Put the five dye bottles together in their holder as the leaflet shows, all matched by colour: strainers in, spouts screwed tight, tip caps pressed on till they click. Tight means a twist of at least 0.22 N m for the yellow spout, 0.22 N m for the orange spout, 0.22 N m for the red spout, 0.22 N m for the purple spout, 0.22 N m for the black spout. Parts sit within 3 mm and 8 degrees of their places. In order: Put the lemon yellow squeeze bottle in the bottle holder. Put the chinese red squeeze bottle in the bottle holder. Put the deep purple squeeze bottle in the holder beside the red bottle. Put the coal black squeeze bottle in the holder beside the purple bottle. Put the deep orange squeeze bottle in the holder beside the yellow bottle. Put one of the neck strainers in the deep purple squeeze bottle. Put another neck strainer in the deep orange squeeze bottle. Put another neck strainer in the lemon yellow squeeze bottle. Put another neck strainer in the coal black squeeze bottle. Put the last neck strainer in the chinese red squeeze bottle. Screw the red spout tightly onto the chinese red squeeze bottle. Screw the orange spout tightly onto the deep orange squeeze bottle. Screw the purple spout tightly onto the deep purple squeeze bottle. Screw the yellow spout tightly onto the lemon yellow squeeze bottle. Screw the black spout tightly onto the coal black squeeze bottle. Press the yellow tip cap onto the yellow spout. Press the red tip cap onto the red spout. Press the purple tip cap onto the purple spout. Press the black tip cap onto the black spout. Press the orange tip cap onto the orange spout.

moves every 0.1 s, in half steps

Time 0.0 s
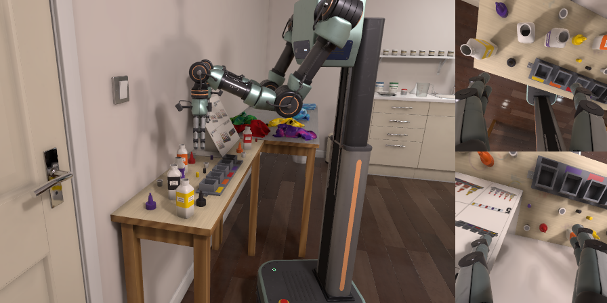C516 R476569645500600500505500400126t500425646i512574647m488574647e551536649 L477569536500600500495500600126t500575645i512426647m488426647e554534539

R503498499 L503498499t500499500i500501500m500501500
L501500492500502500500t500491500i500509500m500509500
L498506480500506500500t500488500i500512500m500512500
L493514456500514500500t500489500i500511500m500511500
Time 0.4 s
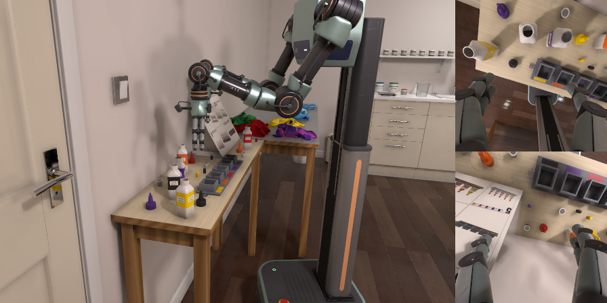C516 R476569645500600500505500400126t500425646i512574647m488574647e551536648 L477570533500600500499500600113t500566646i512436647m488436647e554534537

L486522431500524500500t500491500i500511500m500511500
L482526414502534501500t500493500i500511500m500511500
L481530407502542501500t500494500i500511500m500511500
L481530407499544502500t500494500i500511500m500511500
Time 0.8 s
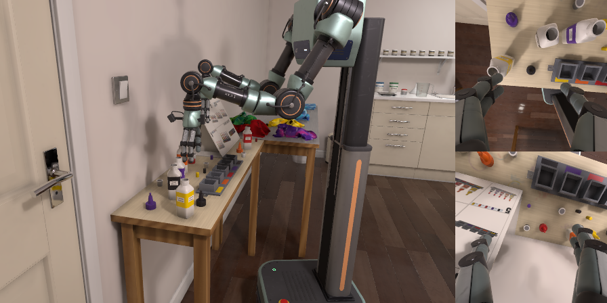C516 R476569645500600500505500400126t500425646i512574647m488574647e551536648 L473577515501600500526500597092t500557646i512448647m488448647e551533522

L483528412499540502500t500494500i500511500m500511500
L487524423499534502500t500493500i500511500m500511500
L488520432499526502500t500492500i500510500m500510500
L492514453500516500500t500491500i500505500m500505500
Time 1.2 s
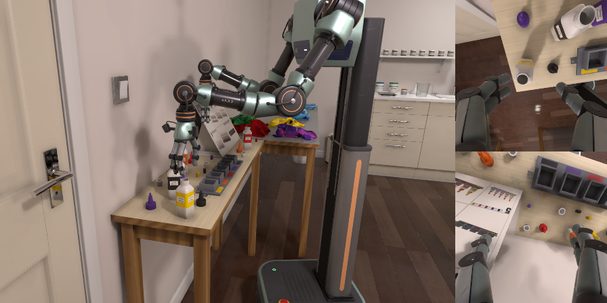C516 R476569645500600500505500400126t500425646i512574647m488574647e551536648 L469582499500600500547500588072t500549646i512460647m488460647e549530510

L496508470500508500500t500491500i500504500m500504500
L498502484499504502500t500491500
Lt500500499i500504499m500504499
Lt500489498i500512498m500512498
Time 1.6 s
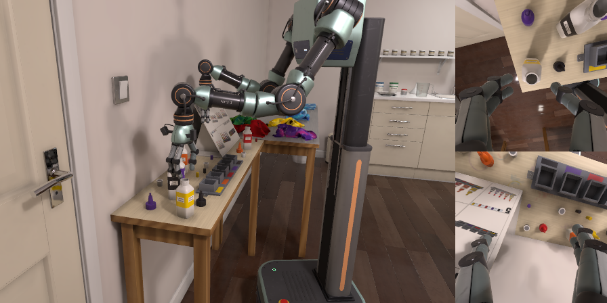C516 R476569645500600500505500400126t500425646i512574647m488574647e551536648 L468583496500600500549500587061t500542646i512463646m488463646e548528507

Lt500497500i500502500m500502500
R502498501 Lt500487498i500507499m500507499
Lt500502501i500494501m500494501
hold
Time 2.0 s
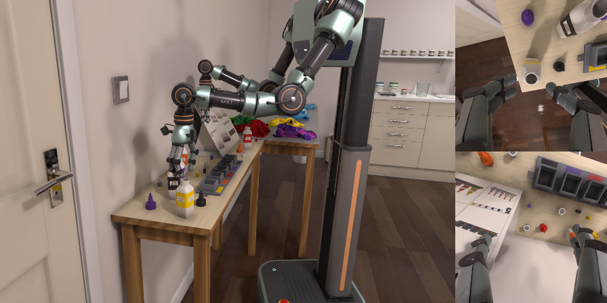C516 R476569645500600500505500400126t500425646i512574647m488574647e551536648 L468583496500600500549500587050t500534645i512467646m488467646e548528507

L504498502t500505501
L506496502
hold
L502498501
hold
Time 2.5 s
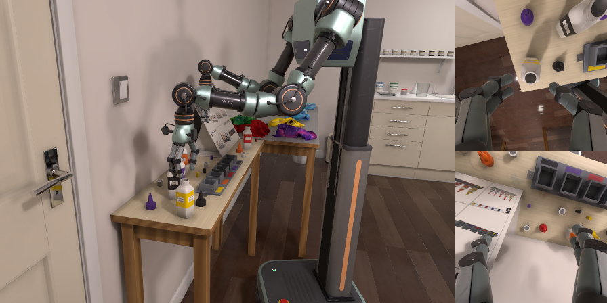C516 R476569645500600500505500400126t500425646i512574647m488574647e551536648 L469583496500600500549500587057t500538646i512463647m488463647e548529507

L502500501
L502506501
L502518501
L502532501
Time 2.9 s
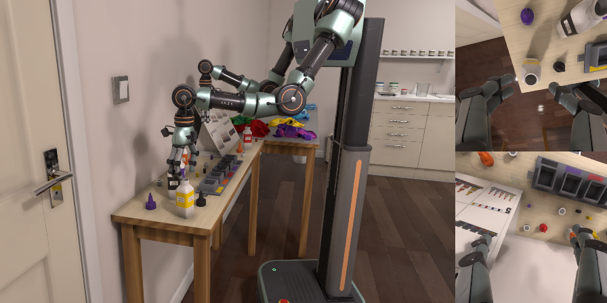C516 R476569645500600500505500400126t500425646i512574647m488574647e551536648 L469585496500600500549500587057t500538646i512463647m488463647e548529507

L502544501500498500500
L502550501
L500546500
L502542501
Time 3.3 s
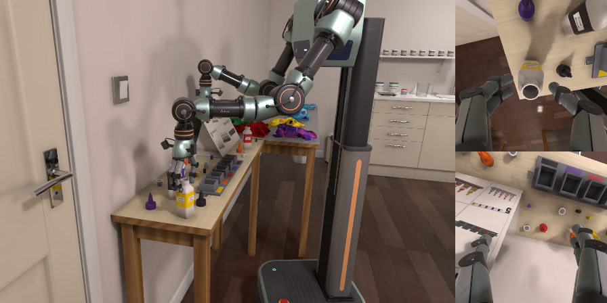C516 R476569645500600500505500400126t500425646i512574647m488574647e551536649 L469594496500600500549500587057t500538646i512463647m488463647e547528509

L502534501
L502522501
L502512501
hold
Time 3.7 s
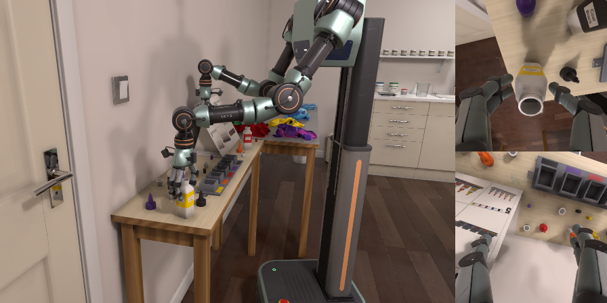C516 R476569645500600500505500400126t500425646i512574647m488574647e551536649 L469602496500600500549500587057t500538646i512463647m488463647e546528509

hold
R504498502t500501500i500499500m500499500 Lt500499500i500501500m500501500
R513500510500498504500t500509500i500491500m500491500 L502500501t500495500i500505500m500505500
R527502524501496509500t500512500i500488500m500488500
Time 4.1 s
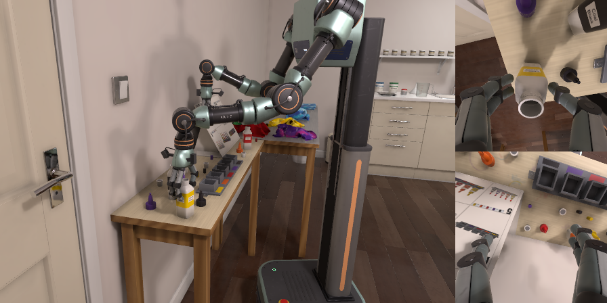C516 R477569646498600500506500400121t500430646i512569647m488569647e553537649 L468602496500600500549500587053t500536646i512465647m488465647e546528510

R546504546499488506500t500511500i500489500m500489500 Lt500495500i500505500m500505500
R561508565499480502500t500508499i500490499m500490499 Lt500495500i500505500m500505500
R565512576500476496500t500507500i500489500m500489500 L504498502t500495500i500505500m500505500
R564514580501472492500t500506500i500489500m500489500 Lt500495500i500505500m500505500
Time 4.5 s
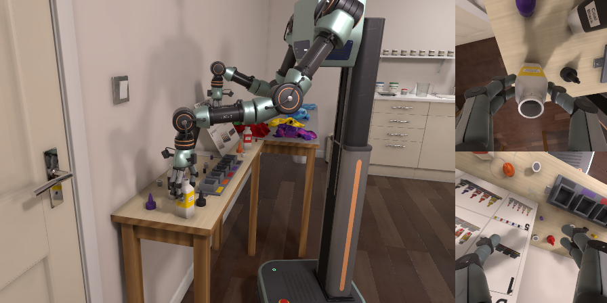C516 R488571658497600500518500402099t500440646i512557647m488557647e565538666 L469602496500600500549500587044t500531646i512470647m488470647e546528510

R556522583501470494500t500506500i500488500m500488500 Lt500499500i500501500m500501500
R546528581501472498500t500507500i500489500m500489500 Lt500487497i500509498m500509498
R537528572500478500500t500507500i500489500m500489500 Lt500476492i500518495m500518495
R528526558500484500500t500508500i500495500m500495500 L503496499t500468486i500524492m500524492
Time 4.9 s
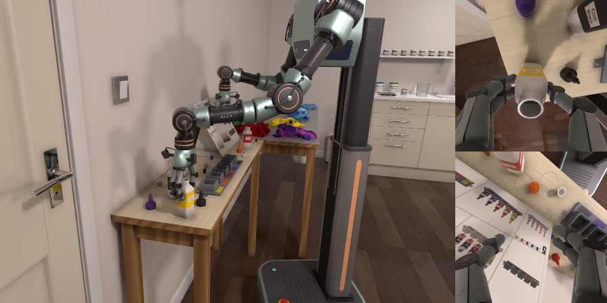C516 R499578676500600500539500408076t500449646i512542647m488542647e576531687 L469602496500600500549500587040t500528645i512471647m488471647e546528510

R518520538500490500500t500509500i500495500m500495500 L506482501502502501500i500524492m500524492
R510510522t500509500i500496500m500496500 L514468504502506501500t500469487i500526492m500526492
R506502511t500509500i500496500m500496500 L539460515500522500500
Rt500502500i500496500m500496500 L568460529500544500500i500526491m500526491
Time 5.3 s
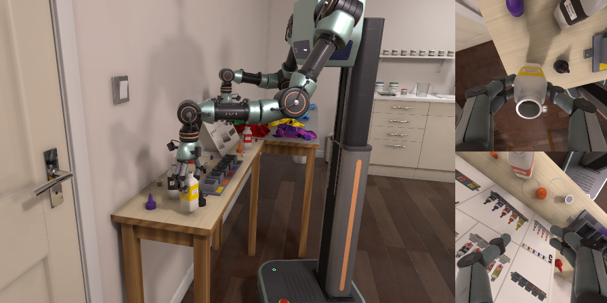C516 R500580681500600500542500409062t500459646i512538647m488538647e579527693 L474596499500600500559500581039t500527645i512471647m488471647e551531509

R504498500t500501500i500498500m500498500 L585460541500564500500
Rt500505499i500496499m500496499 L592460548500580500500
Rt500515497i500489498m500489498 L587466561500586500500
Rt500502500i500499500m500499500 L576476572501584498500
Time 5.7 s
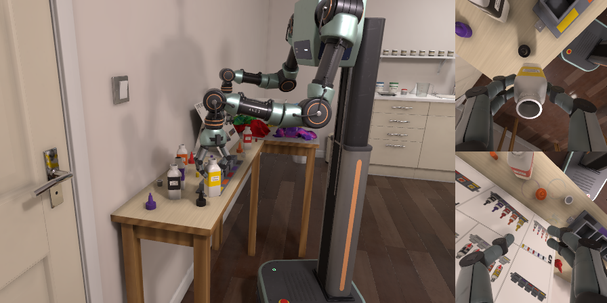C516 R501580681500600500542500409047t500467644i512531646m488531646e579527693 L492588510499600500593501536039t500527645i512471647m488471647e570539512

Ri500503501m500503501 L557486575501568498500
Rt500494501 L540496569501548498500
Ri500504500m500504500 L525500554500528500500
L515500530500512500500
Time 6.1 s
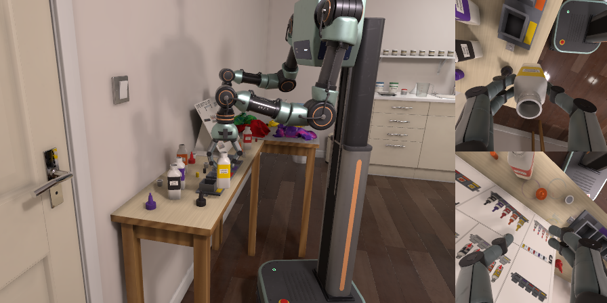C516 R501580681500600500542500409057t500462645i512536647m488536647e579527693 L500587524499600500600501505039t500527645i512471647m488471647e578542526

L510498513
hold
hold
L501500498
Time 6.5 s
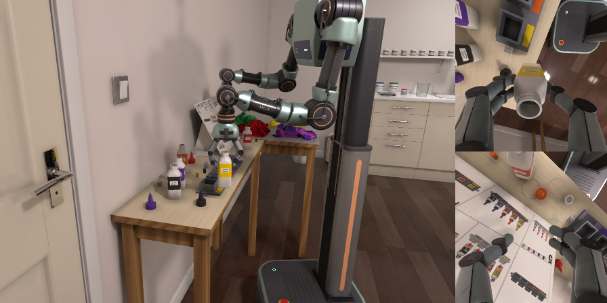C516 R501580681500600500542500409058t500462645i512537646m488537646e579527693 L500587524500600500600500504039t500527645i512471647m488471647e579542528

hold
hold
hold
R505496498
hold
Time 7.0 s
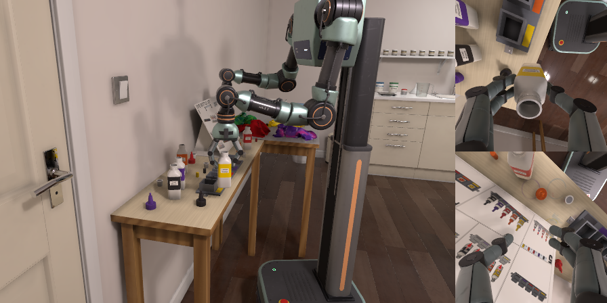C516 R501580681500600500542500409058t500462645i512537646m488537646e579527693 L500587525500600501600500505039t500527645i512471647m488471647e579542528

hold
hold
L501500498 B500501496
B500503484
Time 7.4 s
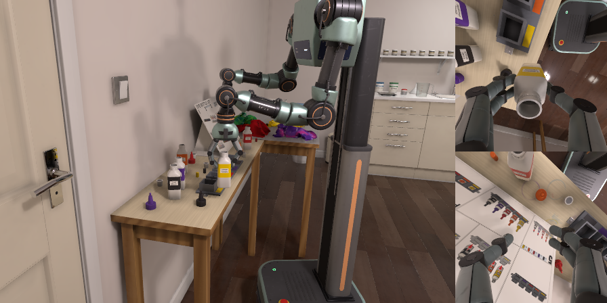C516 R501580681500600500541500409058t500462645i512537646m488537646e580527694 L500587525500600501600500504039t500527645i512471647m488471647e578542528

B501507467
B501511451
L503498497 B502513441
B502513438
